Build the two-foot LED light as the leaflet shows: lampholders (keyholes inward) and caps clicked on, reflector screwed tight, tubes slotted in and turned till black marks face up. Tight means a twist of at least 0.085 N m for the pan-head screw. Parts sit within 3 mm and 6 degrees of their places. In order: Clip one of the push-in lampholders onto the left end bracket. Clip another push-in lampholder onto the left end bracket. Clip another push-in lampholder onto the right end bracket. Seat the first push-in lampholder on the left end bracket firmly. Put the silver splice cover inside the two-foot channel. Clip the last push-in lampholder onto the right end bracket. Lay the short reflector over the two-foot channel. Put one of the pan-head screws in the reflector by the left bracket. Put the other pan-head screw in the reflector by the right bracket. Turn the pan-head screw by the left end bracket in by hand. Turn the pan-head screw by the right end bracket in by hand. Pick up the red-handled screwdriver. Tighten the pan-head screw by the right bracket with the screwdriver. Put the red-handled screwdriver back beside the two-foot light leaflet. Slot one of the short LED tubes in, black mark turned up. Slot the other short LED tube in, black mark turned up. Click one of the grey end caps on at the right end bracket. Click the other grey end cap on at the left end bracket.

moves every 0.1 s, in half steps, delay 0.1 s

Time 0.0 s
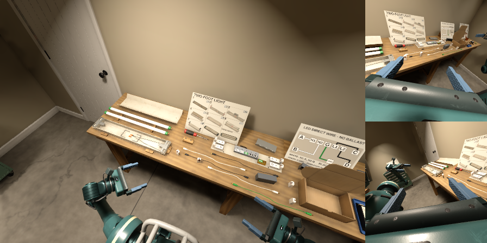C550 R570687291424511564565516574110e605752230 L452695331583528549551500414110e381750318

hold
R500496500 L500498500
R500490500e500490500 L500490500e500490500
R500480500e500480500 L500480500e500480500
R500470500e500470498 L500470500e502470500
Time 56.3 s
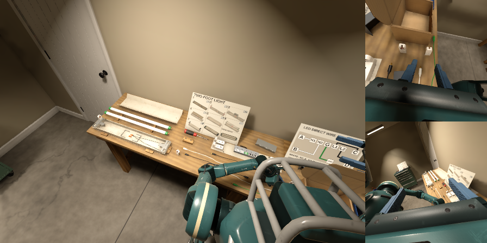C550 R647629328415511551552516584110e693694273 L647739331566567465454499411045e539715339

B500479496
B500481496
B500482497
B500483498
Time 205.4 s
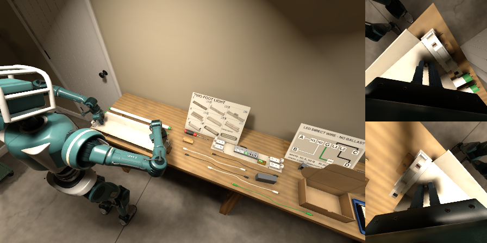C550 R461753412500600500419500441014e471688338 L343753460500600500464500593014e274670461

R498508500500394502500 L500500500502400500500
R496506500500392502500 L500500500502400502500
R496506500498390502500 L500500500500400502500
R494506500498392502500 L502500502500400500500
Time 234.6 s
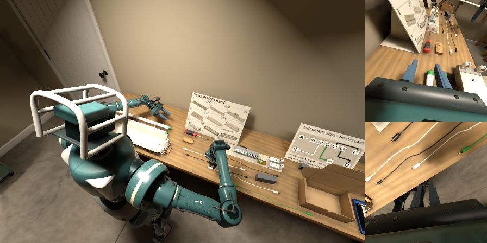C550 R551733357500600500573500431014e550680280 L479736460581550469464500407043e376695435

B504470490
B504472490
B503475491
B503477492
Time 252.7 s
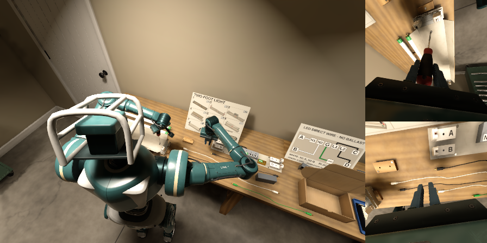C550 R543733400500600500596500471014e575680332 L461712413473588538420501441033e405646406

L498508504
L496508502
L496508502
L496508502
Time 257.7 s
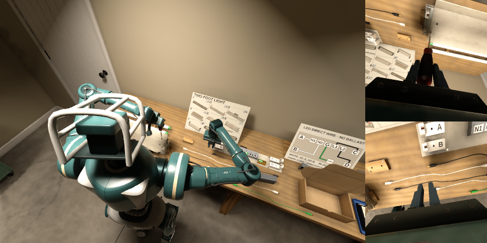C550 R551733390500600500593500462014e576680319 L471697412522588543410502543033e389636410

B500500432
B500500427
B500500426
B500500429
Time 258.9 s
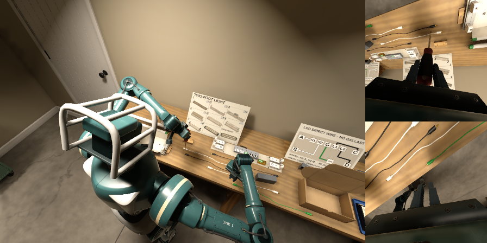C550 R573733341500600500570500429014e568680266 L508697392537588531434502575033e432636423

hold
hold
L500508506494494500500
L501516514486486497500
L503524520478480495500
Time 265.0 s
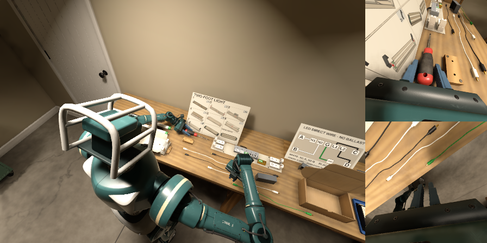C550 R573733341500600500570500429014e568680266 L517761444579552468463500407042e418704420

R500500506500494500500 L496484502
R497500518500484500500 L488458503500500500492
R495502530502474500500 L469438513504502506500
R492502538502466500500 L449432522507504512500
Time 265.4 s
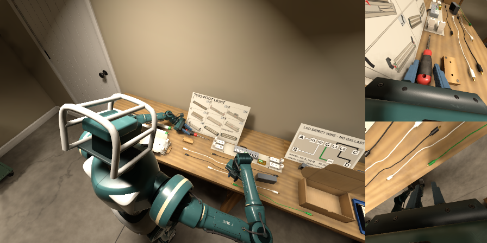C550 R573733344500600500575500434034e569682269 L516755444579552469463500407034e412700423

R490502542502462500500 L433442531511506521500
R492502544502460500500 L424468537515510529500
R492502542502462500500 L422484539517510533500
R492502542502462502500 L420486541519510533500
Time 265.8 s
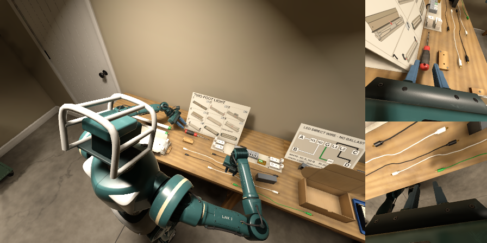C550 R571733353500600501591501458034e570685278 L501745451567568471458502409034e402688429

R492502542502462502500 L418486540519510533500
R492502544502460500500 L416486542519510533500
R492504544502460500500 L416486542519510533500
R492502544502460500500 L416484542518510535500
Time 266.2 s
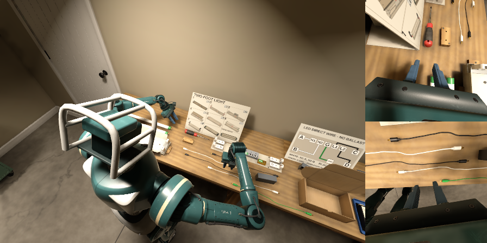C550 R569734362499600502599502485034e570688287 L484742460548585477452504412034e397678432

R492502542502462500500 L418482542518510535500
R492502542502462500500 L418482544519510533500
R492502542504462500500 L420484543517510531500e490466504
R492502542504462500500 L422484541517508531500e488468501
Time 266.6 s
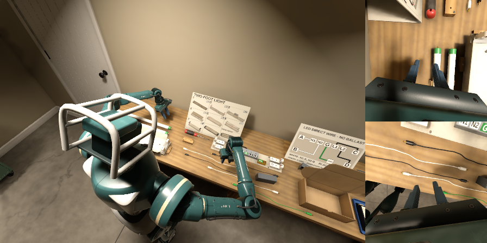C550 R568734371498600503599502514034e569689295 L466738469524596487445503416034e394671433

R490502542502462500500 L434484533515506527500e490474502
R490502544502460500500 L453488524511506521500
R492500544502460500500 L471494515505504512500
R492502542502462500500
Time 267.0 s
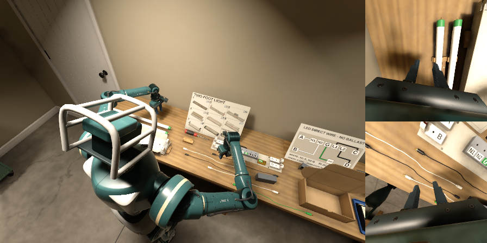C550 R566735380497600504591501542034e568689304 L454735476507600496441501419034e392667433

R492502542502462500500 L498500502
R492502542502460502500
R492502542502462502500
R492502540502464500500
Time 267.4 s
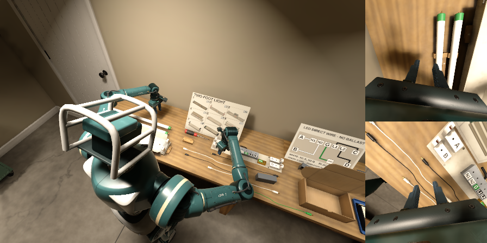C550 R564735389495600504575501566034e566688313 L453735476506600496441500419034e392667433

R493500534502470500500
R495500524502476500500
R497500516502486500500
hold
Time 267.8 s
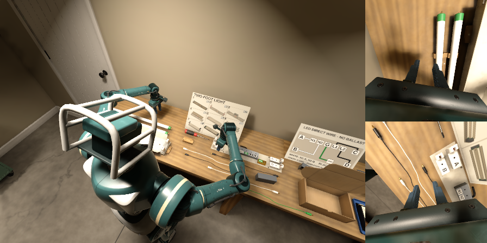C550 R563735395494600504560500580034e564687318 L453735476506600496441500419034e392667433

hold
hold
B500501501
B499504502
L500500500 B498509504
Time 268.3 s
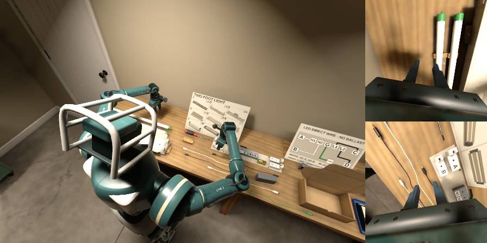C550 R563735396494600504559500581034e563687319 L453735476506600496441500419034e391667433

R498500500 B496513506
B495518509
B494521511
B494525512
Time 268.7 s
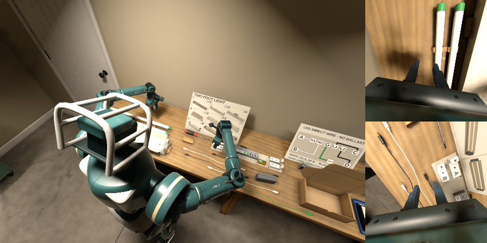C550 R555735400494600504557500582034e556687324 L443735478506600496443500418034e381667434

B493528513
B492531515
B491533517
B490535518
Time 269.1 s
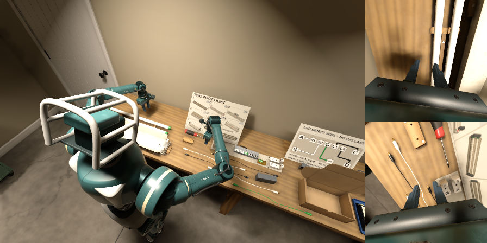C550 R539735410494600504554500584034e543687334 L424735483506600496446500416034e364667436

B490537518
B489538519
B489538519
B490538519
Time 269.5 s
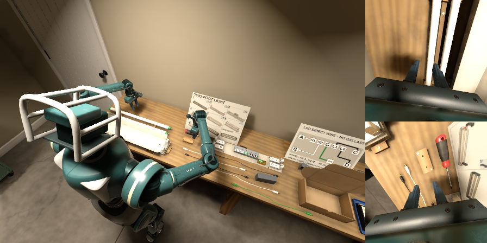C550 R518735421494600503549500587034e526687345 L399735487506600496451500413034e341667437

B490538519
B490538519
B490536518
B491533516
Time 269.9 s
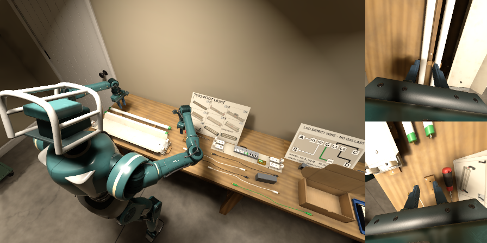C550 R496735430494600503544500590034e508687356 L374735490507600497456500410034e319667437

B492530515
B492529514
B493526513
B494522511
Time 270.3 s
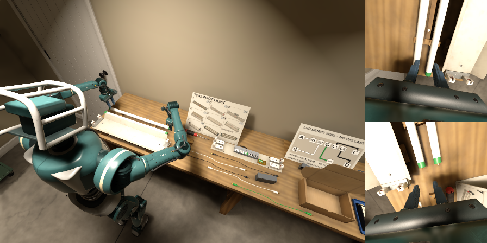C550 R478735437494600503540500592034e494687363 L353735492507600497460500408034e302667436

B495518509
B496514507
B498510505
hold
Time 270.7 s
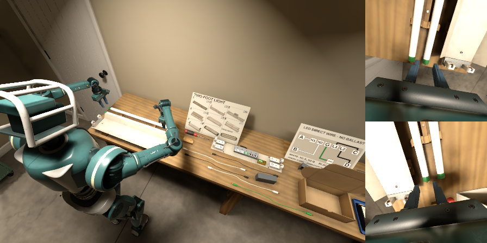C550 R468735441494600502538500593034e487687366 L342735492507600497462500407034e293667435

hold
hold
hold
hold
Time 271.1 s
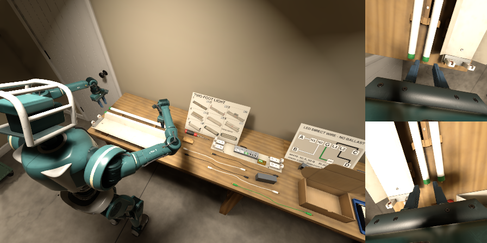C550 R467735441493600502538500593034e487687366 L341735492507600497462500407034e293667435

hold
hold
R498518498 L498520500
R496536496 L494542500
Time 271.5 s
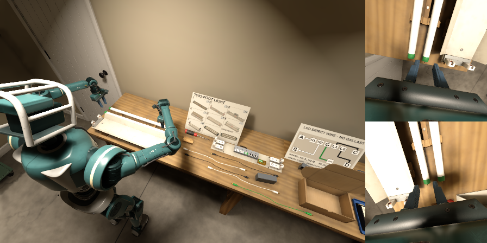C550 R467736441493600503538500593034e487688366 L341735492507600497462500407034e293667435

R496542496 L494548500
R496534498 L496538500
R498520498 L498522498
hold
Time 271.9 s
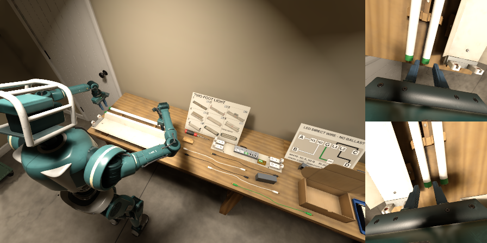C550 R466744440493600502538500593034e486691365 L340744492506600497462500407034e293671435

R500500500
hold
R500504500 L500504500
R502522500 L504522498500498500500
R502542500 L510542496
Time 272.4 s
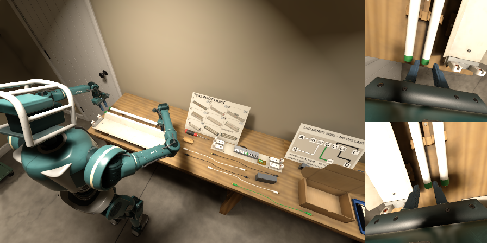C550 R466744440493600503538500593034e486691365 L340745492507600498463500407034e294672435

R502552502500502500500 L510550494
R502552502 L508548496500498500500
R498544500 L504542498
R498536500 L504536498
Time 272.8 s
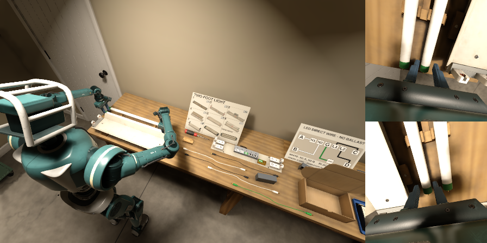C550 R467755441493600502538500592034e484695365 L342755491506600497464500407034e297676436

R500520502 L502520500
hold
hold
R500500500500500500466 L500500500500500500466
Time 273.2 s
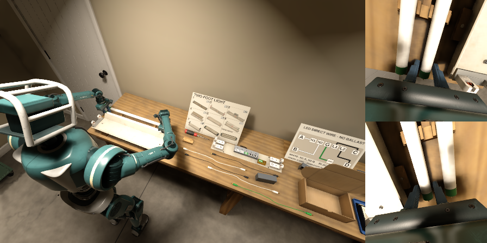C550 R467759441493600503538500592034e483696366 L342759491506600497464500407034e298678436

R500500500 L500500500
hold
hold
hold
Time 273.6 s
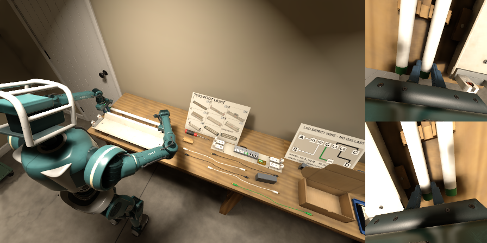C550 R467759441493600502538500592025e483696366 L342759491506600497464500407025e298678436

hold
R498476500 L500476500
R498450500 L500450500
R500428500 L500428500
R498424494 L500424494
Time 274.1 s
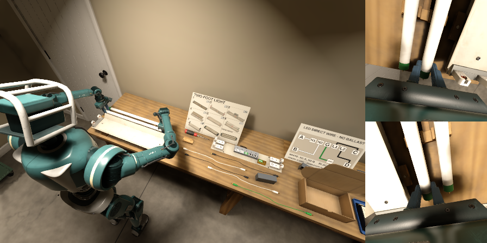C550 R466750441494600503538500592025e485693365 L342750491506600498464500407025e295674436

R495430472 L497432470
R492444446 L494446444500500500500
R489468421 L492466420
R486488405 L490486403e437480465
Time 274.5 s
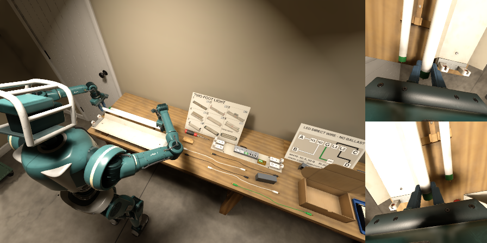C550 R465738430494600503538499592025e492689357 L341739481506600498464501407025e285668431

R486500399 L488500399
R484502405 L488502403
R484506419 L488506417
R483510431 L487512429
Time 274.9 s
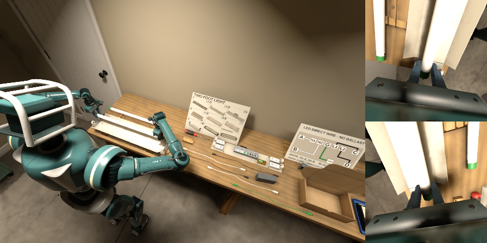C550 R462738411494600503538500592025e499689342 L338739461506600499464501407025e273666424

R482514449 L488514447
R484514463 L490514464
R489510481 L495508480
hold
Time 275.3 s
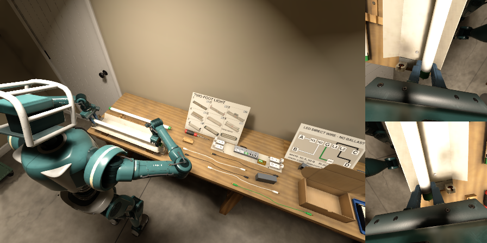C550 R460740402494600502538500592025e500689335 L336741453506600498464500407025e269667420

hold
hold
R498502502 L502502502
R498506500 L504506504500502498500
R498510500 L504508504
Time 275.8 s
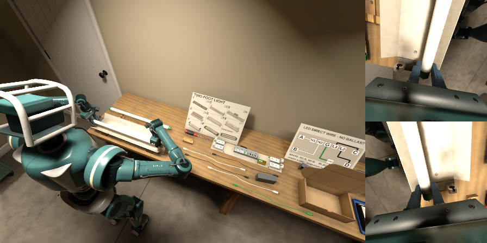C550 R460741402494600502539500592025e500689335 L336742453506600498464500407025e269667420

R498510500 L504510502
R498510502 L502510500
R498510502 L502510500
R498510500 L502508500
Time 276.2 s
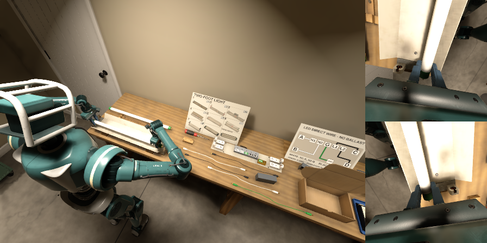C550 R460743402494600502539500592025e500690335 L336744453506600498464500407025e269667420

R498512500 L502508500
R498512500 L502510500
R498510502 L502510502
R498508502 L502506502
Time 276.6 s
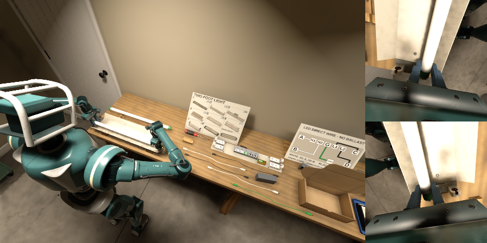C550 R460745402494600502539500592025e500690335 L336746453506600498464500407025e270668421

L502504500
hold
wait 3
R498502502
R498504502 L502502500
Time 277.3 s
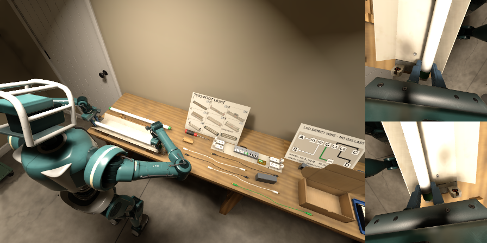C550 R460746402494600502539500592025e500691335 L336746453506600498464500407025e270668421

R498508502 L502506500
R498510500 L502508500
R498512500 L502510500
R498512502 L504510500
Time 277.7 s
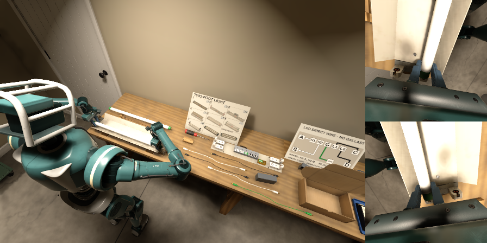C550 R460747402494600502539500592025e500691335 L336748453506600498464500407025e270669421

R498512502 L502510500
R498512500 L502510500
R498510500 L504510500
R500508500 L504508500
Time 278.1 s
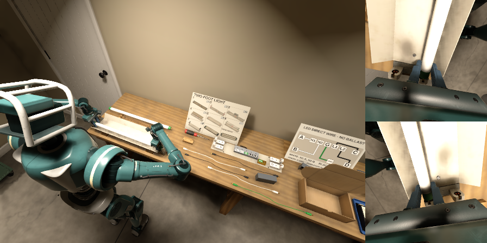C550 R460749402494600503539500592025e499692335 L336750453506600498464501407025e271669421

R500500500 L502500500
L502500500498500500500
R500500502500500500500
hold
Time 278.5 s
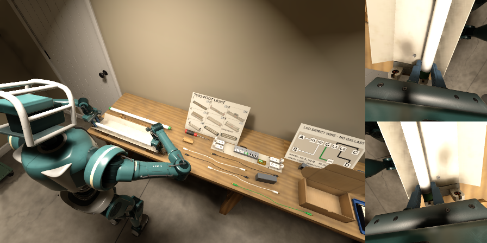C550 R460749402494600502539500592025e500692335 L336750453506600498464500407025e271669421

hold
hold
R498500500488500505500 L502500500486500505500
R498500500473500511500 L502500500472500511500
R498500502467500515500 L502500500465500512500
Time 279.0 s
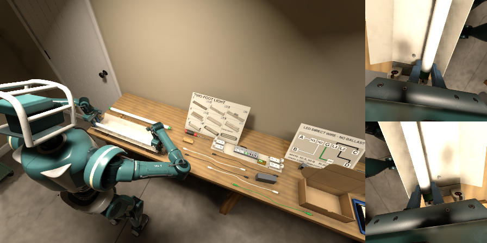C550 R460749402490599493539510592025e499692338 L336750453502599489464490407025e274670424

R498500500467500515500 L502500498465500512500
R496500498467500515500 L500500498465500512500
R496500500467500515500 L500498500465500512500
R498500500467500515500 L502498500465500514500
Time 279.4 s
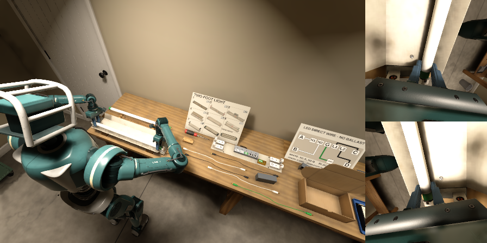C550 R460749402480593469536536586025e495694347 L336750453493593464466464413025e284672430

R498498498467500515500e480500545 L502498498465500514500
R498498500467500515500e482490547 L502498500467500515500
R498498500469500513510 L502498500469500513510
R498498500482502509506e489492528 L502498502482500507506
